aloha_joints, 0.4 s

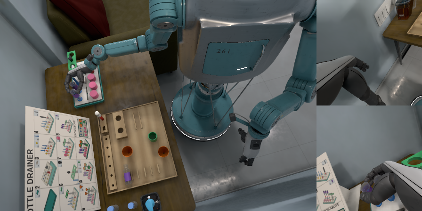R joints -18 3 82 87 91 -38 10, 136 -693 858, 95 -13 -30, -17 -98 -9, 28, tips 14 24 124, 24 66 126, 6 67 125. L joints 37 8 -48 107 14 -108 51, 420 37 881, -28 0 -96, -96 0 28, 96, tips 15 12 123, 21 -106 124, 4 -106 125. Torso joints 329. Base. Camera 592 -231 1717, -39 -6 -92, 1 100 -7
[0.649, 0.137, -0.831, 1.872, 0.237, -1.886, 0.891, 1.00, 0.015, 0.012, 0.123, 0.021, -0.106, 0.124, 0.004, -0.106, 0.125, -0.313, 0.061, 1.427, 1.511, 1.585, -0.655, 0.183, 0.29, 0.014, 0.024, 0.124, 0.024, 0.066, 0.126, 0.006, 0.067, 0.125, 0.329, 0.000, 0.000, 0.000]

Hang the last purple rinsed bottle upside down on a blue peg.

[0.649, 0.137, -0.831, 1.872, 0.237, -1.886, 0.891, 1.00, 0.015, 0.012, 0.123, 0.021, -0.106, 0.124, 0.004, -0.106, 0.125, -0.313, 0.061, 1.427, 1.511, 1.585, -0.655, 0.183, 0.39, 0.015, 0.021, 0.124, 0.024, 0.073, 0.126, 0.006, 0.072, 0.125, 0.329, 0.000, 0.000, 0.000]
